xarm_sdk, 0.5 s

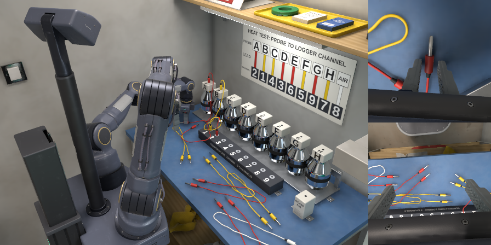R 307 33 346, 0 0 -100, 0 100 0, 110. L 640 431 22, -3 3 -100, 68 74 0, 25. Base. Camera -215 -931 1030, 44 72 -54, 83 -55 -5
right.set_servo_cartesian([306.8, 33.3, 346.1, -179.9, -0.1, -180.0])
right.set_gripper_position(850)
left.set_servo_cartesian([639.7, 431.5, 21.9, 179.8, -2.6, 137.4])
left.set_gripper_position(190)
base.move(0.0, 0.0, 0.0)

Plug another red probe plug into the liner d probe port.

right.set_servo_cartesian([306.8, 33.2, 346.1, -179.9, -0.2, -180.0])
left.set_servo_cartesian([640.2, 430.4, 16.9, 179.9, -2.5, 137.4])
left.set_gripper_position(0)
